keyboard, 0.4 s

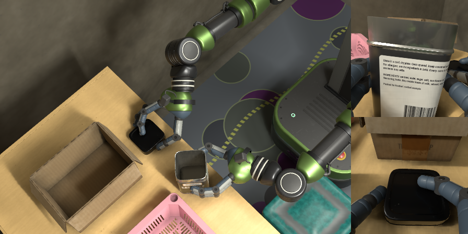R -197 1251 522, -66 44 -61, -71 -11 69, 57, tips 0 -38 144, 12 19 143, -12 53 146. L -81 1221 407, -99 -1 -13, -13 0 99, 67, tips 0 41 145, 12 -43 147, -12 -43 147. Camera 2421, -9 91 41, 99 10 0

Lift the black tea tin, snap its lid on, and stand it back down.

R> d2 r8 w2 x16 L> d1 r3 w1 x15
